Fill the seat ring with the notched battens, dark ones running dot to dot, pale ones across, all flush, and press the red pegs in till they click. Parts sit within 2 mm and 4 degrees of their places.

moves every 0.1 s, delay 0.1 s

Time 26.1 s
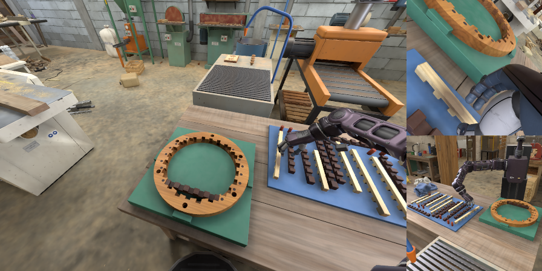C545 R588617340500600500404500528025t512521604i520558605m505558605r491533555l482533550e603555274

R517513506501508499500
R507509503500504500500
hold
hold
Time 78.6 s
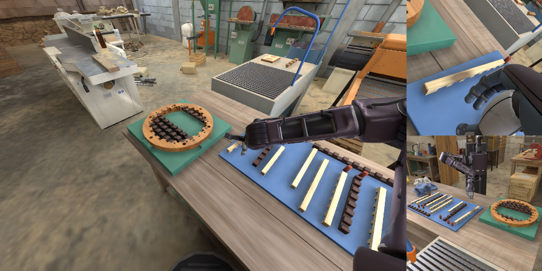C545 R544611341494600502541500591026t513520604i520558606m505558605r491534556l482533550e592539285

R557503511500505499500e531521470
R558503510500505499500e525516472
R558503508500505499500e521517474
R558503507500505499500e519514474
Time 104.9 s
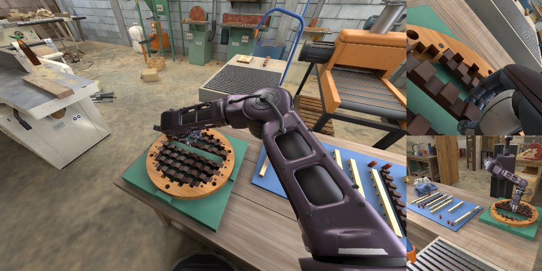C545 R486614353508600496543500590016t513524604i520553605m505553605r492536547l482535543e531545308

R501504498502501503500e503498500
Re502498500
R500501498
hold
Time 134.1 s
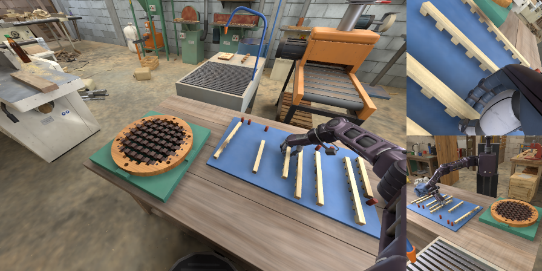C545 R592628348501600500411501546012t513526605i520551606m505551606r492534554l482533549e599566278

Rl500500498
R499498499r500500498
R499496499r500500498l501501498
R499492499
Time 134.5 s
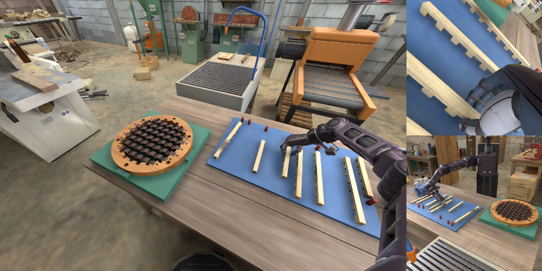C545 R592627348501600500411501546012t513526604i520551605m506551606r492533551l482533547e599565278

R499489499r500500498l500500498
R499486499e502489498
R499483499e503490498
R499482500r500501499l500501499e502491498
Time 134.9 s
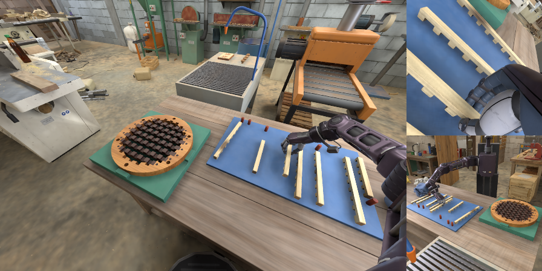C545 R592623348501600500411501546012t513526604i520551605m506551606r492533549l482534544e600562278

R498486499
R499490499
R499496499
Rr500501499l500501499
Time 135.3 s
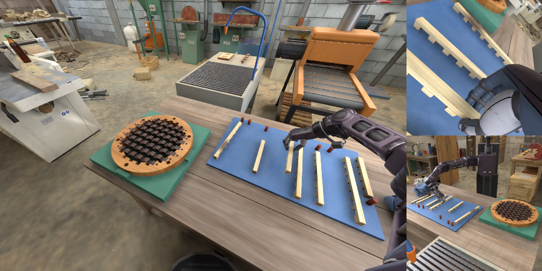C545 R592618348501600500411501546012t513526604i520551605m506551606r492534548l482535544e601560277

hold
R499499499
R498499499
R492496500r499501499
R485494500501500500500
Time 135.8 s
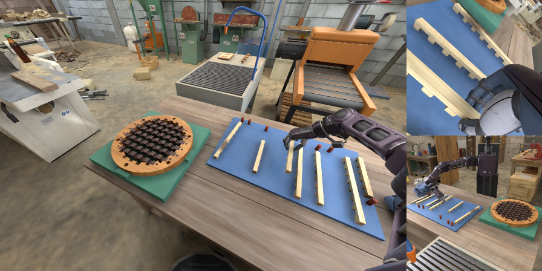C545 R591618348501600500411501546012t513526604i520551605m506551606r492535547l482535543e600560277

R473493501
R463494501
R453494502e499492503
R446495502
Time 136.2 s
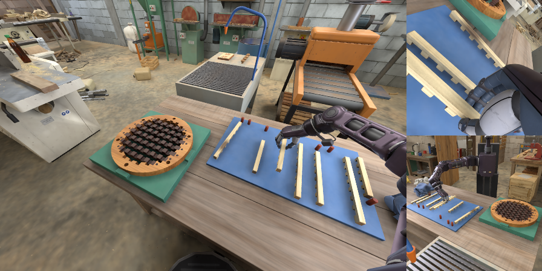C545 R578616349501600500411500546012t513526604i520551605m506551606r491536547l481536543e601558276

R442494503501499501500
R442494502
R442494503
R441495503
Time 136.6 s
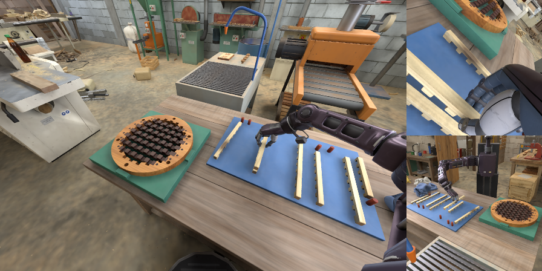C545 R556614351500600501411500545012t513526604i520551605m506551606r491536547l481536543e598556281

R440495503
R441494502
R442494502501499501500i500496499
R442495502
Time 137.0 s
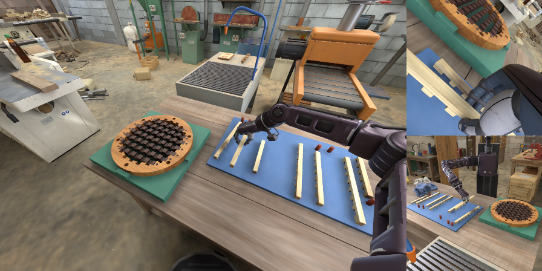C545 R534612352500600501411499545012t513526604i520551605m506551606r491536547l481536543e590555289

R442495503
R442495503501500500500e464479525
R442494503
R443494502
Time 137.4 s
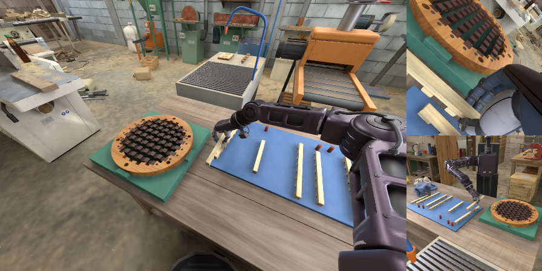C545 R511610354500600502410499544012t513527604i520551605m506551606r491536547l481536543e577548298

R442495502
R442495502501499501500e456493518
R442496503
R442497502
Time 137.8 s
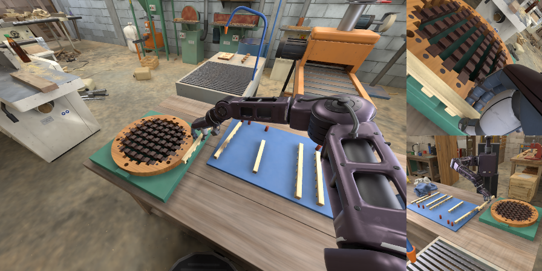C545 R489609355499600502410498544012t513527604i520551605m506551606r491536547l481536543e560546306

R442500502
R444502502
R449504502501499500500e453506504
R457505502
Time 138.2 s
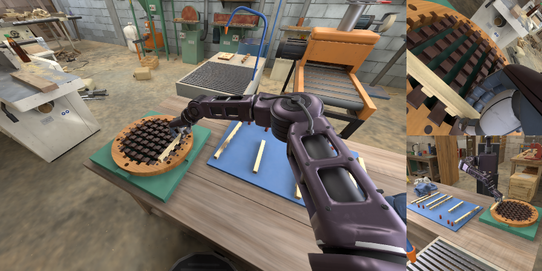C545 R467610356499600502410498543012t513527604i520551605m506551606r491536547l481536543e541549309

R468505501
R478506500
R488505500
hold
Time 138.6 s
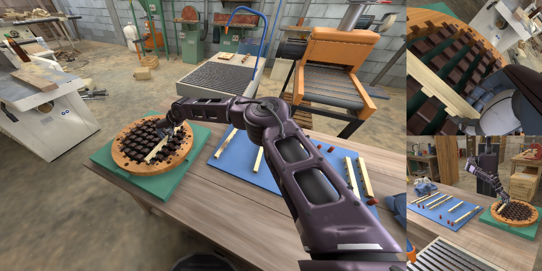C545 R458612357499600503410498543012t513527604i520551605m506551606r491536547l481536543e531552309

hold
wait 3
R500500500
hold
hold
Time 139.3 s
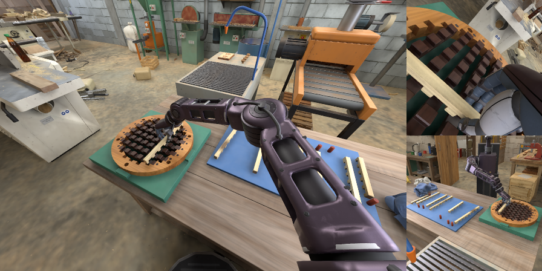C545 R458612357499600503410498543012t513527604i520551605m506551606r491536547l481536543e531552309

hold
R500503498
R500505498500500501500
R500506498
R500505499
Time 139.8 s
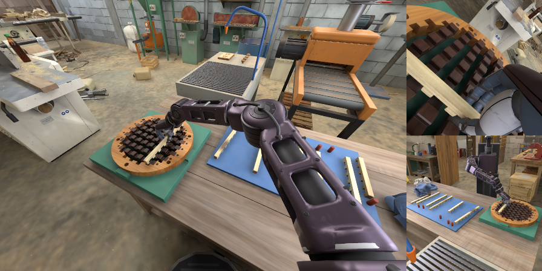C545 R458613357498600503410497543012t513527604i520551605m506551606r491536547l481536543e532553309

R500504499
R500503499
hold
hold
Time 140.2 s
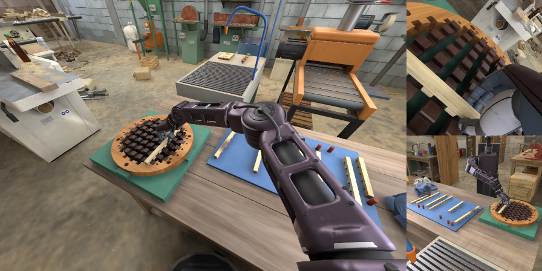C545 R458615357498600503410497543012t513527604i520551605m506551606r491536547l481536543e532554309

hold
R499501499
R499503499t501508498i500497499m499495498
Rt500503500i500499500m500498500
Rt500499500i500501500m500501500
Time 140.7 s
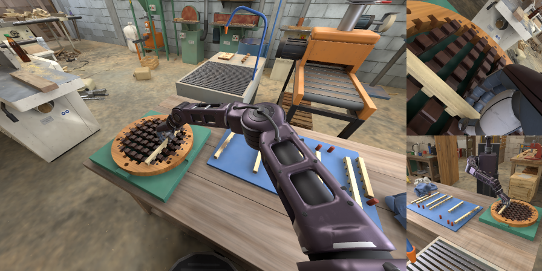C545 R458616357498600503410497543012t513526605i521552605m506551606r491536547l481536543e532554309

Rt500497500i500503500m500503500
Rt500495500i500504500m500504500
Rm500503500
hold
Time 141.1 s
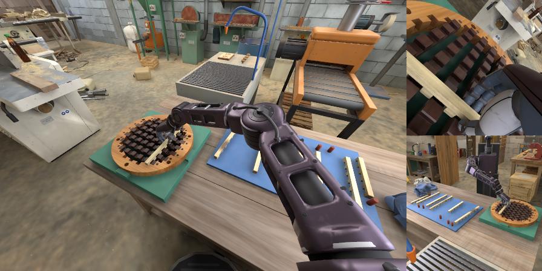C545 R458616357498600503410497543018t513524604i521556606m506555606r491536547l481536543e531554309

Rt500496500
Rt500495500
hold
Rt500496501
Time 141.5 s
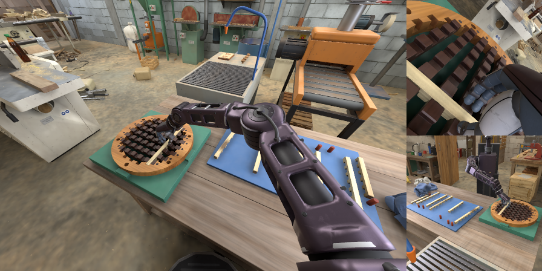C545 R458616357498600503410497543022t513522604i521556606m506556606r491536547l481536543e531554309

hold
Rm500501500
hold
R503498500500501500500t501496501
R509492501500503500500
R520488503500506500500
R533488505499510500500t500502499m500501499r500499503l501498502
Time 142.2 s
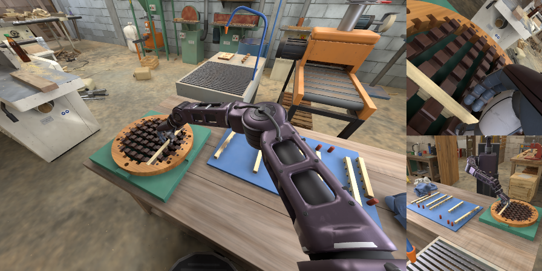C545 R460614357498600503411497545026t514518605i521556606m506556606r491536547l481536543e535552309

R547492507499514500500t499503499i499501500l501497503e535475497
R558494508498518501500r500499506l500499503e544479495
R563496508498521501500t499502500r500499504l500499502e547483492
R566498507498523501500r500500503e545485490
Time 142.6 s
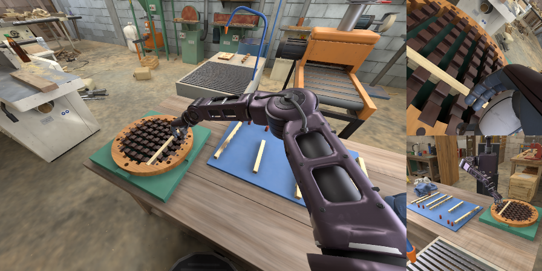C545 R479611360498600501422497562024t513521604i520557606m506557605r491534552l482533546e551544308

R566501505499523501500r500500502l500500501e545489487
R565501503499524501500l501500501e545494485
R566502501498525501500r500500502l501500501e546501483
R565502500498525501500l501500501e545507481
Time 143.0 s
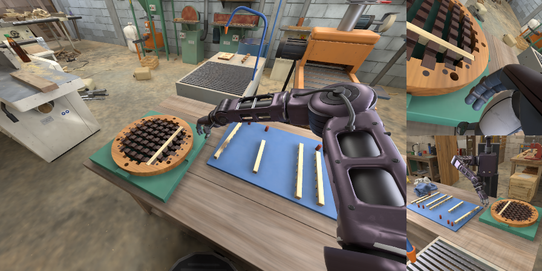C545 R505612362496600501445497584023t513522604i520557606m506557605r491534554l482533547e568541302

R566503498498526502500l500500501
R565502497499526502500l500500501
R566502495499527501500l500500502
R565502493499528501500e532501475
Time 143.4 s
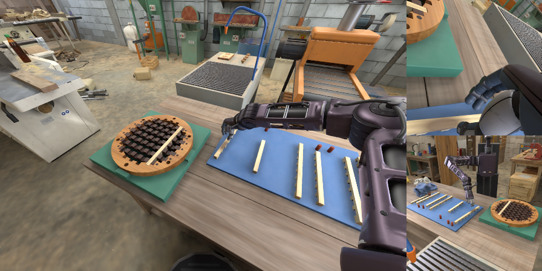C545 R531613362493600501478498597023t513522604i520557606m506557605r491534555l482533549e585544293

R565502492500529501500
R564501491500529502500
R565502488500530502500
R564502487500530502500e523505474
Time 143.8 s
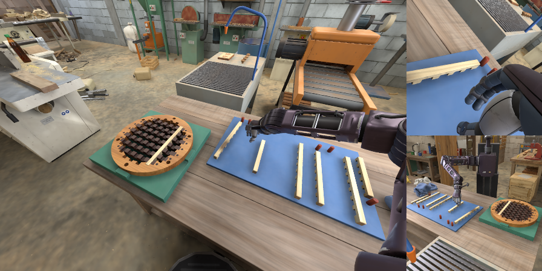C545 R557613359491600503517498599023t513522604i520557606m506557605r491534555l482533550e596546282

R563502485500530501500e522508473
R561502484500531501500e519510475
R560502482500531501500
R559502482501531501500
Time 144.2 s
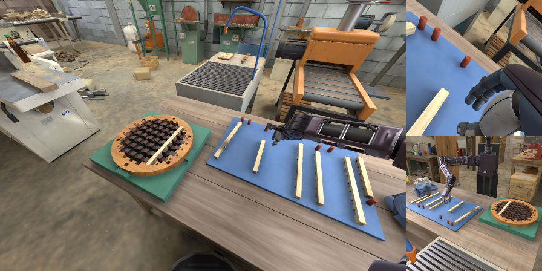C545 R581615353491599507555499583023t513522604i520557606m506557605r491534555l482533550e604549272

R558502481501530501500
R556502480501530501500
R554501478501530501500
R553501477501531500500e506502487
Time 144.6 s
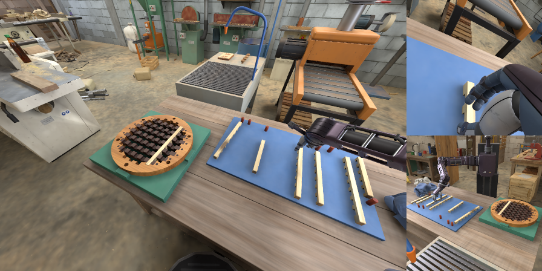C545 R604616346492599512584500554023t513522604i520557606m506557605r491534555l482533550e608552264

R552502477501530500500e505501488
R551502476502531500500e504502491
R551501475502531500500e503502493
R550501474502531500500
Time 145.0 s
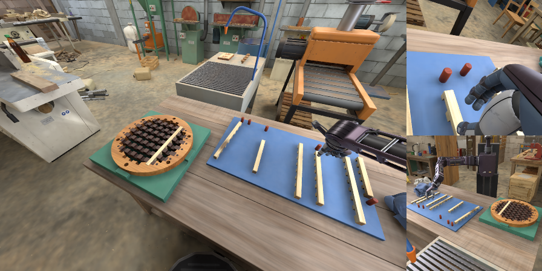C545 R625617337497599516599500515023t513522604i520557606m506557605r491534555l482533550e610553260

R549501474501530499500
R548502473501530499500
R543502475501528499500
R536502478502524499500
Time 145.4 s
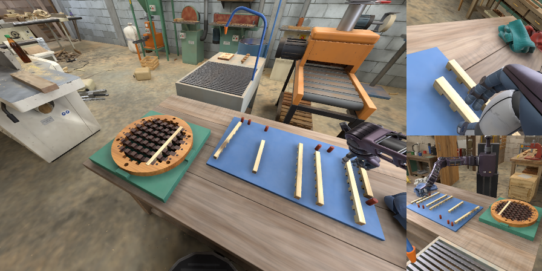C545 R645618326504598518597500475023t513522604i520557606m506557605r491534555l482533550e610554260

R527504482501519499500
R519508488500513499500
R511509493500508500500
hold
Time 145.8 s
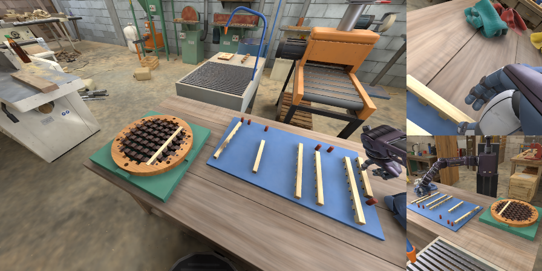C545 R655620320509598517588500453023t513522604i520557606m506557605r491534555l482533550e609556263

R500501498
hold
hold
R499499500
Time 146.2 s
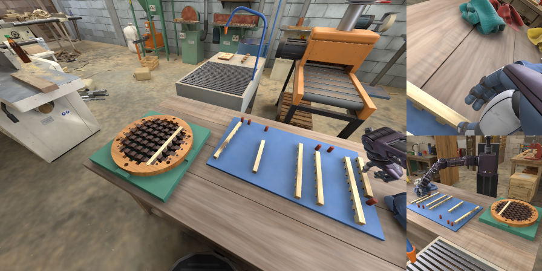C545 R656621320509598517587500451023t513522604i520557606m506557605r491534555l482533550e609556262

hold
R499499500499500500500
R499498501496500502500
R500498503493500503500
R500498505490500505500
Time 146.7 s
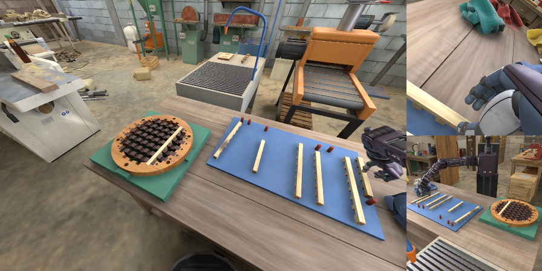C545 R656621320507599513587500451023t513522604i520557606m506557605r491534555l482533550e607556266

R500498505489500505500
R500497504491500505500
R499498502494500503500
hold
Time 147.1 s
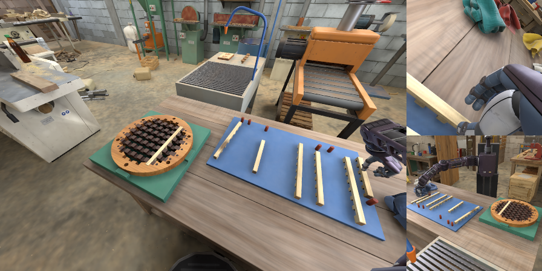C545 R657620321500600501587500451023t513522604i520557606m506557605r491534555l482533550e602559275

hold
hold
R499499500
hold
R499502500
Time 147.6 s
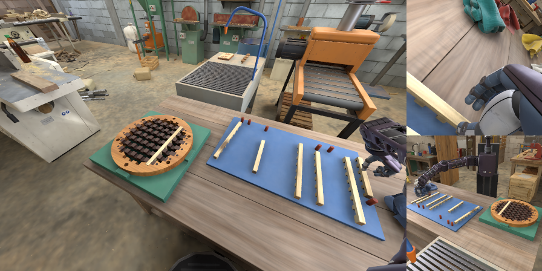C545 R657620322500600500587500451023t513522604i520557606m506557605r491534555l482533550e601559276

R499507499
R499512499
R499514498
R499512499501500500500
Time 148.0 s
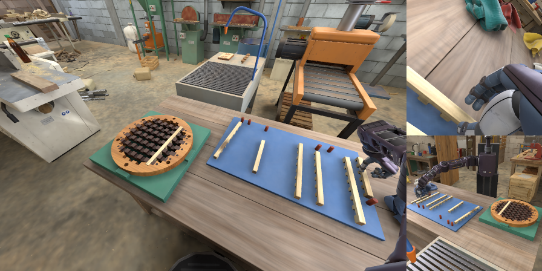C545 R657624322500600500587500451023t513522604i520557606m506557605r491534555l482533550e600562277

R499509499
R498505499t500505500i500494500m499495500
R498503499
Rt500505500i500494500m500495500
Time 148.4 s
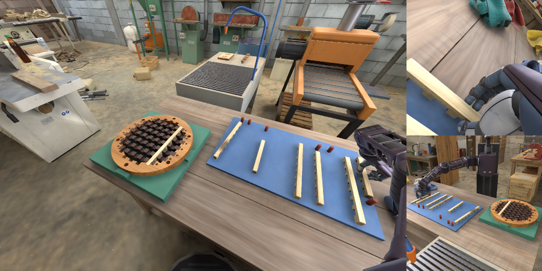C545 R657627322500600500587500451016t513525605i520553606m505554605r491534555l482533550e600563277

Ri500494500m500495500
Rt500499500i500499500m500495500
Rt500505499i500497499m500499499
Rt501511497i499496498m500498498r500500498l500500498
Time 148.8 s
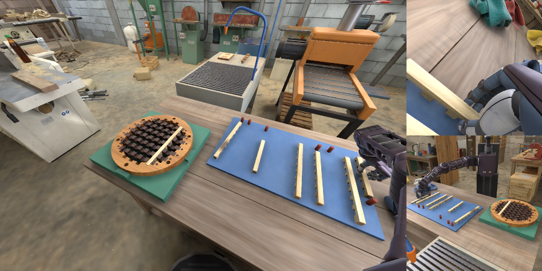C545 R657628322500600501587500451014t512524605i520551606m505551606r491534555l482533550e600563277

Rt501513496i499495498m500498498l501500498
Ri499494498m500496498r500500498
Ri499493498m500495498r500500498l501501498
R499497499r500500498
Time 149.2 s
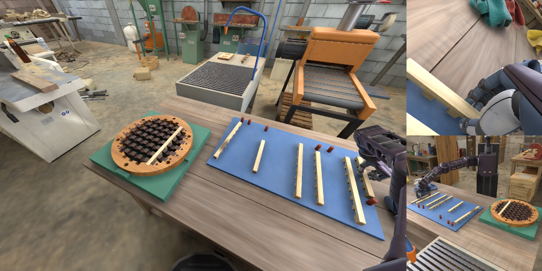C545 R657628322500600501587500451012t512527604i520551606m506552605r491534553l482533548e600563277

R499495499r500500498l500500498
R499492499
R499488499t502511497r500500498l500500498
R499485499
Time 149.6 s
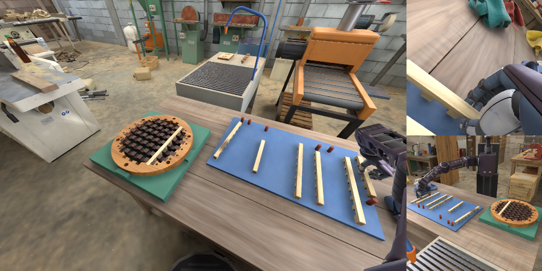C545 R657625322500600501587500451012t512527604i520551606m506552605r492534551l482533546e601562277

R499483499
R498483499r500501498l500501498e503488499
R498486499
R499490499
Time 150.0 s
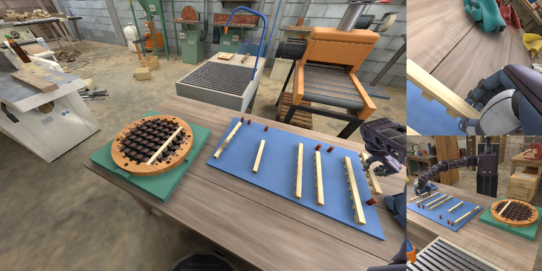C545 R656619322500600501587500451012t513527604i520551606m506551605r492535549l482534543e602557275

hold
R499498499r500501499l500501500
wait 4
R498499499
hold
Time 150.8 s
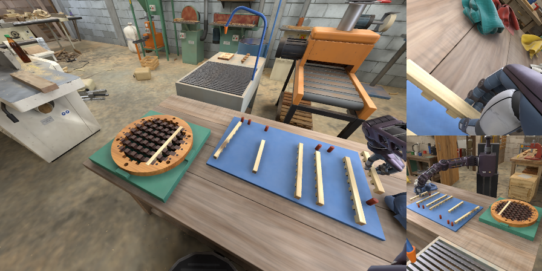C545 R656618322500600500587500451012t513527604i520551606m506551605r492536548l482535543e602557275

hold
hold
R493495504500496500500
R486492510500491500500
R477491517500485500500
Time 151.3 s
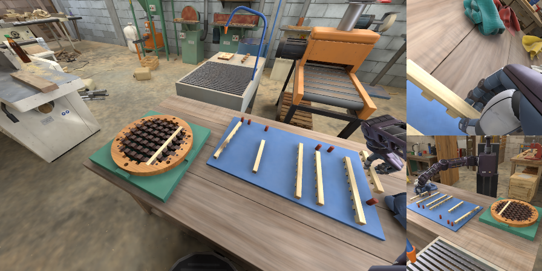C545 R654617323500600500590500456012t513527604i520551606m506551605r492536548l482535543e603555274

R471492522500481500500
R463492528500476500500
R457492531500472500500
R454494532500470500500
